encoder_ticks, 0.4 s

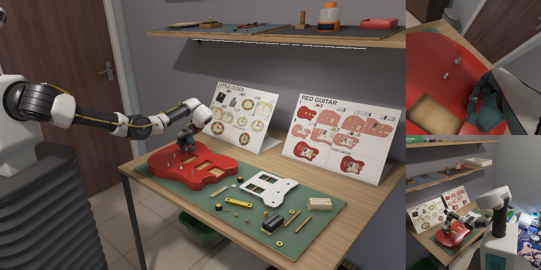R joints 52 23 42 53 -96 -90, 571 -337 834, 0 0 -100, 23 97 0, 6, tips 18 31 106, 18 61 108, 7 44 71, -10 40 63, -21 39 57. Torso joints 348. Base. Camera -558 -1007 1504, 81 42 -41, 42 -90 -8
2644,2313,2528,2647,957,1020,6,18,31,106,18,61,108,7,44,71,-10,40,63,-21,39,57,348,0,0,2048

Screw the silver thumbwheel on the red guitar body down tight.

2583,2325,2633,2670,983,1126,0,18,34,105,18,56,106,7,44,66,-10,40,60,-21,40,54,348,0,0,2048
